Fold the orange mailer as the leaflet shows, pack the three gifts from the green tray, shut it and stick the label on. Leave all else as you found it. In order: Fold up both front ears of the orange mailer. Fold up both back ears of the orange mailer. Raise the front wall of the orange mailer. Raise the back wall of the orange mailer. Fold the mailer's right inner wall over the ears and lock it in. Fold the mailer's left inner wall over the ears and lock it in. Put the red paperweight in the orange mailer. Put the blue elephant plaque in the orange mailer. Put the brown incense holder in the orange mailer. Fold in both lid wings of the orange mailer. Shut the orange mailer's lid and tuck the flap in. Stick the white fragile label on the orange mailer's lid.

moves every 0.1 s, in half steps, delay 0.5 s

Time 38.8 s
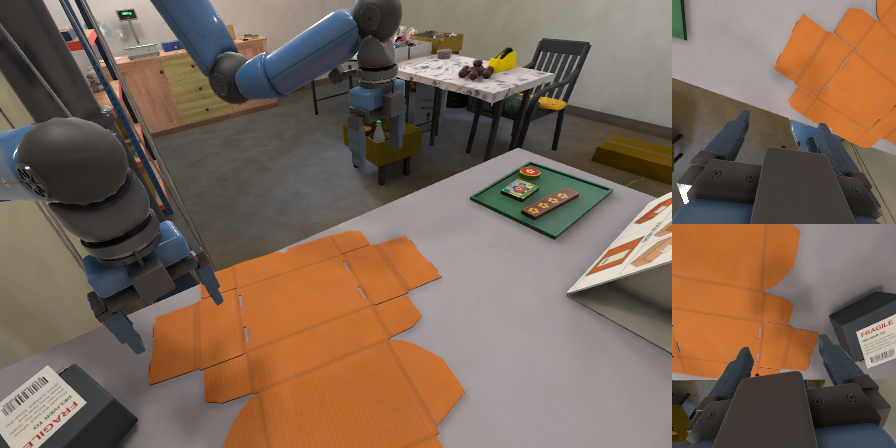C538 R436589312500600500426500433094e364535345 L509574394500600500426500433094e438539422

hold
B500502500
B501507498
B501514496
B502521495
R505500504 B502527494
B503533492
B503539491
B504544490
B504548488
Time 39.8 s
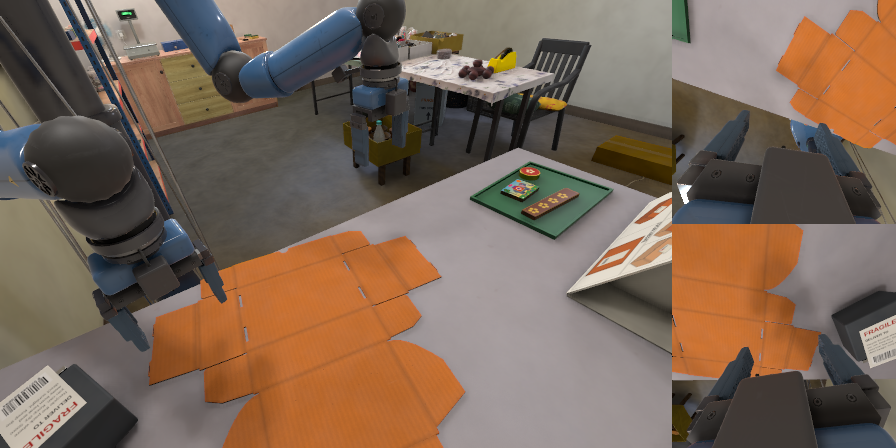C538 R438589313500600500425500434094e366535347 L512574395500600500425500434094e441539424

L501500502 B504551487
B505554487
L501500502 B505557486
B505559486
B505560486
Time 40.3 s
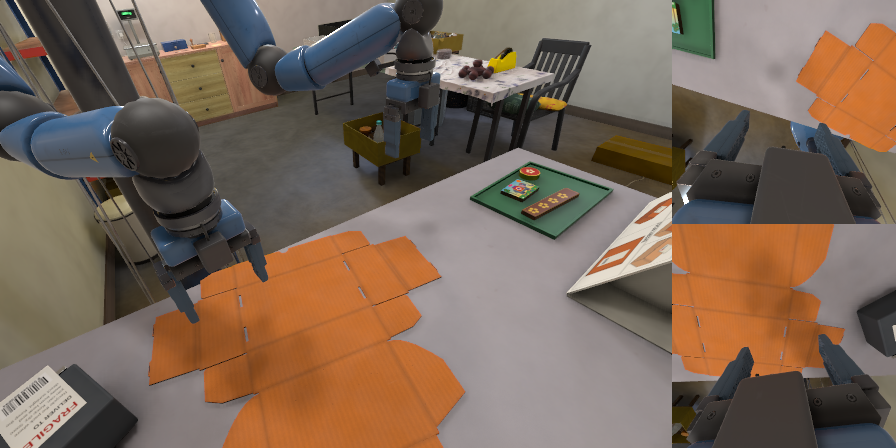C538 R452589323500600500423500436094e379535358 L528574402500600500423500436094e456539432

B506559486
B506559485
B505558486
B504555487
B504552487
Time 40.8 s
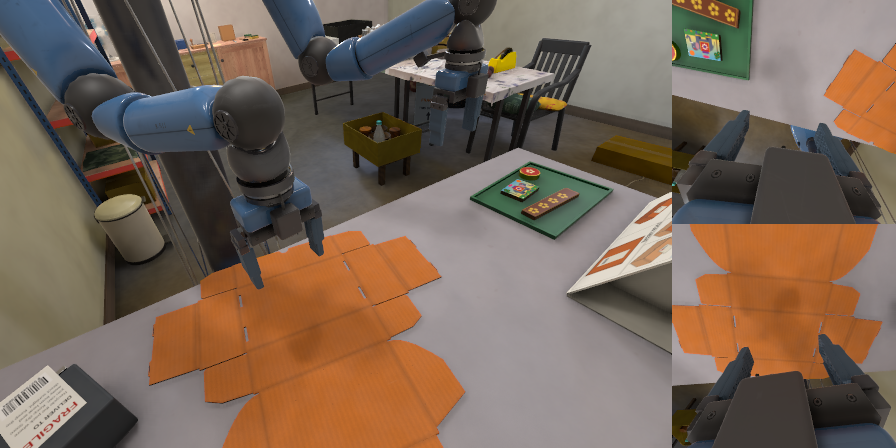C538 R472589336500600500420500441094e401535375 L553574411500600500420500440094e482539445

B504548488
B504544489
B503539491
B503534492
B502527493
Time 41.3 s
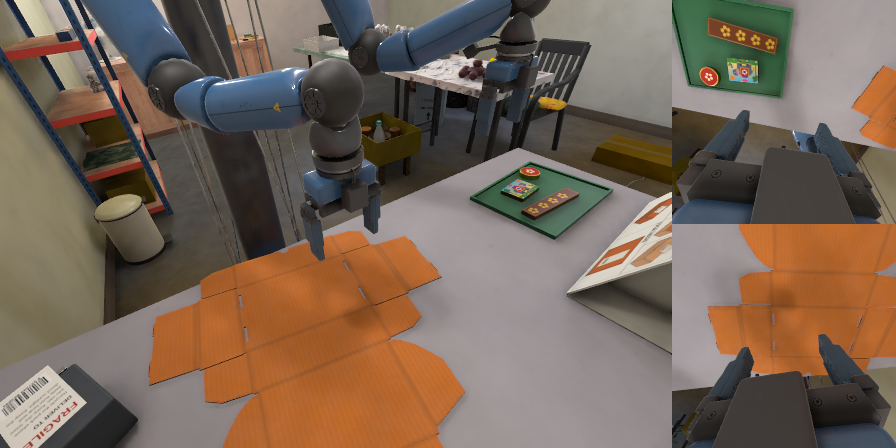C538 R496589349500600500416500445094e429535393 L581575420500600500416500445094e514539458

B502521495
B501515497
B501508498
hold
hold
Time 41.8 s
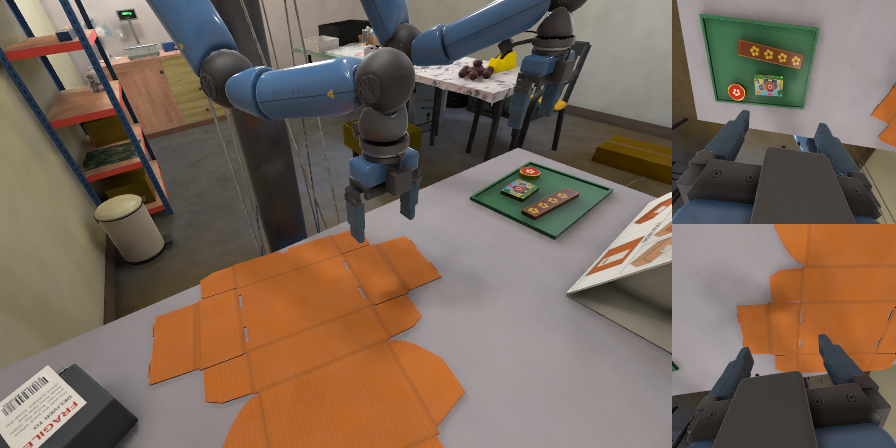C538 R509589356500600500414500448094e443535402 L596575424500600500415500448094e530539464

hold
hold
hold
hold
R501502502 L501504502
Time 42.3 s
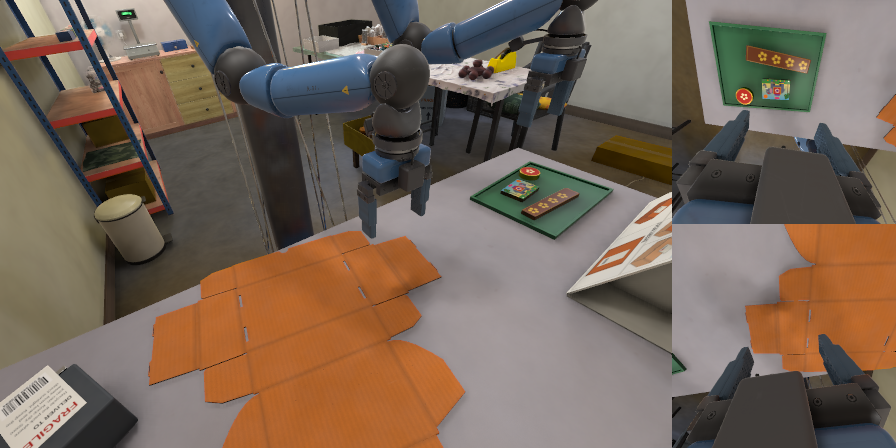C538 R513589358500600500414500449094e448535405 L601575425500600500414500449094e536539466

R500514500e500514500 L500512500e500514500
R497524499e500526500 L497522499e500526500
R497522499e500526500 L497522499e500526500
R500510500e500514500 L500512500e500514500
hold
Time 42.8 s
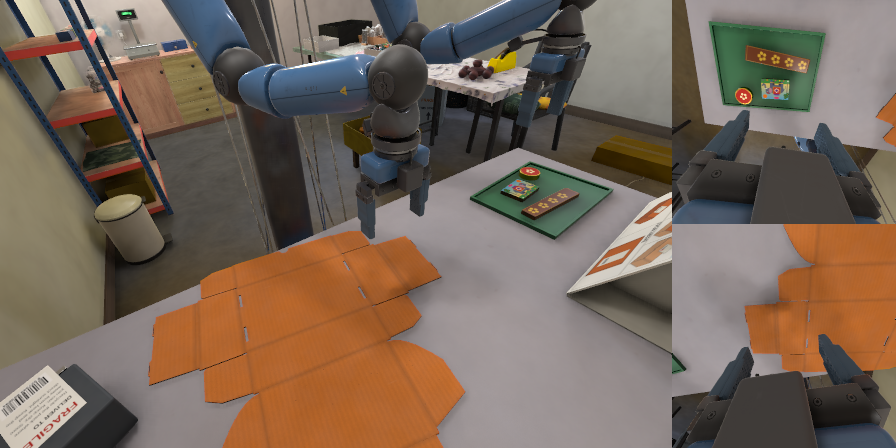C538 R513589358500600500414500449094e448535405 L601575425500600500414500449094e536539466

hold
R500500500
hold
R497500499500500500460 L496500498500500500460
R475504501500500500460 L477508493500502500460
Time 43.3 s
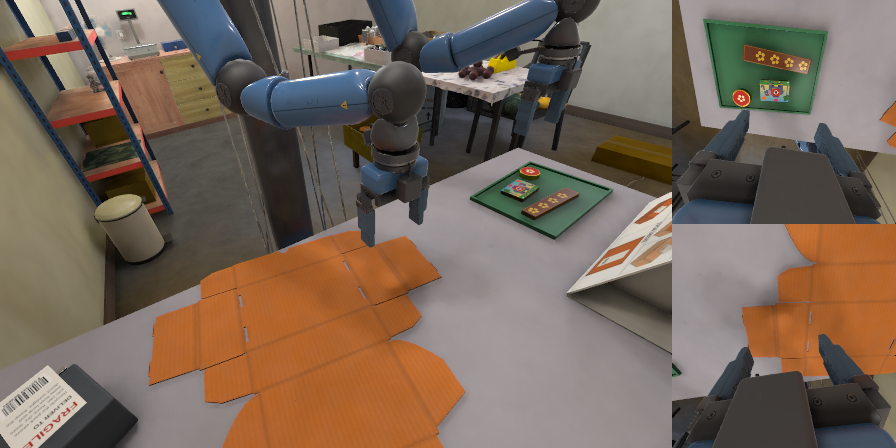C538 R513593358500600500414500449094e448540405 L600579424500600500414500449094e536544466

R447510501500502500460 L452516486500504500460
R418514500 L427524478500506500500
R400516499500502500460 L409528472500506500460
R393520500500502500460 L401532470500506500460
R393520500500502500460 L401532470500508500460
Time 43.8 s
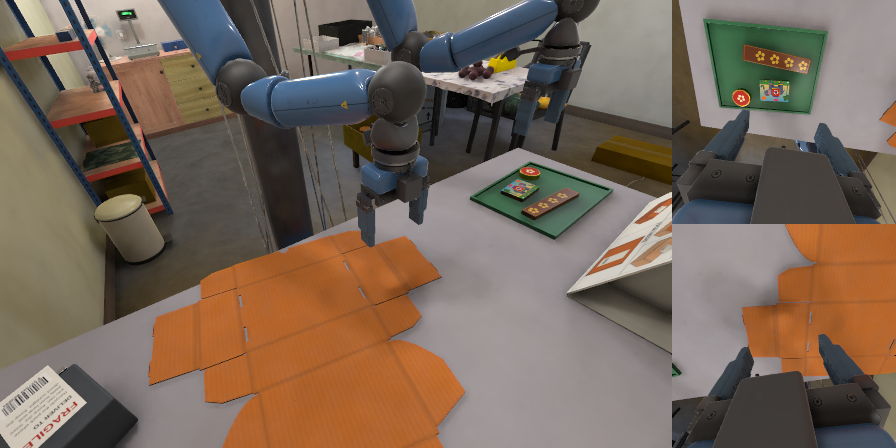C538 R512593358500600500414500449094e448540405 L600579424500600500414500449094e536544466

R395520499501502502460 L404534471500508500460
R398520500501502502472 L406534470498508501465
R396520501498502501500 L404534471499508503500
R393518500498502501500 L404534471500508500500
R395518499 L402534472500506500500
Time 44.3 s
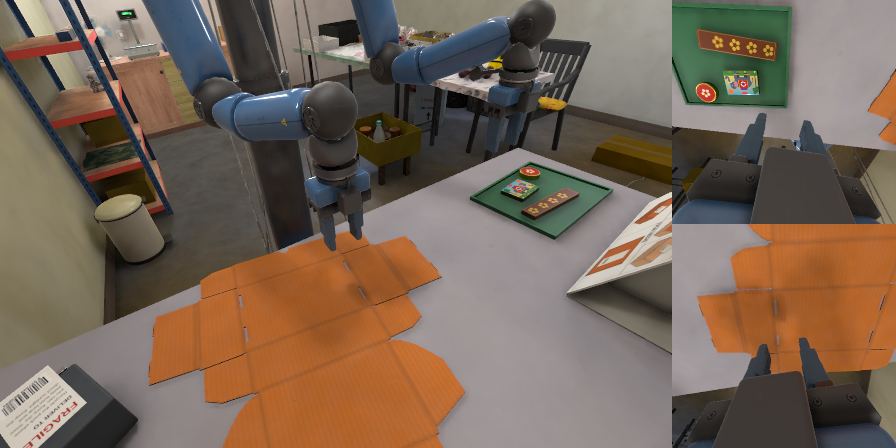C538 R487598358501600500413501450035e432548412 L577587417500600500411500454042e523549469

R395520499501502502500 L404532471498506501500
R395520499501504502500 L404532471498508501500
R397520498 L404534471499508503500
R397520498498502501500 L406534470499508503500
R395520499498502501500 L406534470500508500500
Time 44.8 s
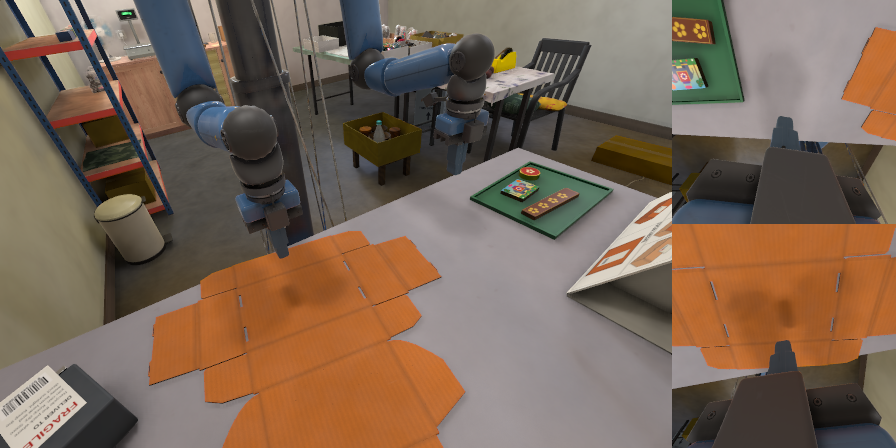C538 R458603357501600500412500452000e416553423 L551597409501600500408501461000e510552475

R395520499 L406536470500506500500
R401526498499502503500 L410540470499506503500
R427546499 L433554477499506503500
R455566499501502502500 L461568486
R480562498 L485562495
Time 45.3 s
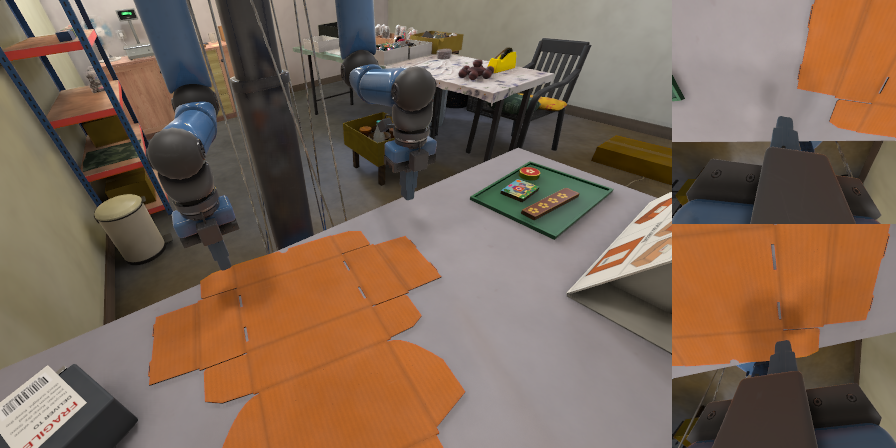C538 R429609357501600500411501454000e409553434 L524606401500600500405501467000e505553478

R495546499 L498546497498500501500
R500530500 L502530499
R500518500 L500520500
R500508500
L500506500
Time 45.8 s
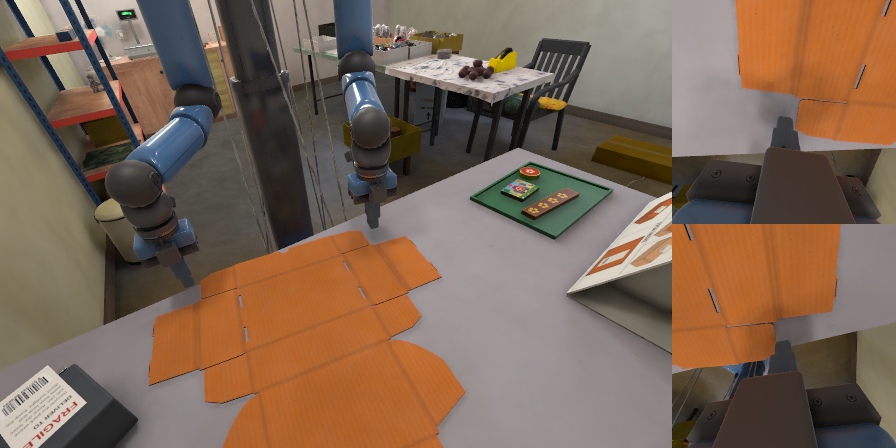C538 R409622357500600501410501456000e409553436 L506622395500600501404500472000e503552474

hold
hold
R504506500500500500500 L494504497
R510502501 L486502492
R515502502 L481502491
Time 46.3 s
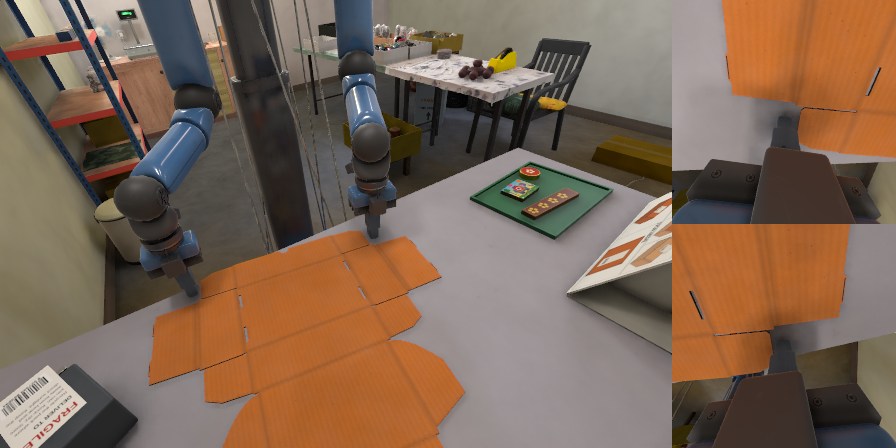C538 R409626357500600500410500456000e409553435 L506626395500600499404500472000e503552473

R514502504 L483502491
R511502503 L487502494
R512502505
R512496505495498496500 L488496495494502501500
R512492505491498493500 L491490496490502499500
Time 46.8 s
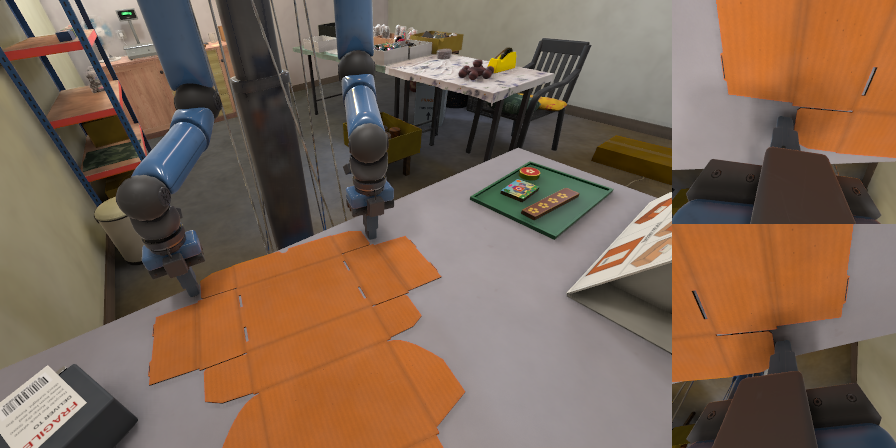C538 R410626357500600500410499456000e409553436 L504626394500600500404500472000e502552472

R523492507495496491500 L498488504491500501500
R535496512499494494500 L507492517495496503500
R550500514501490495500 L518496527498494504500
R559500516502488496500 L524498532498492504500
R561500517502488496500 L528498535498492504500
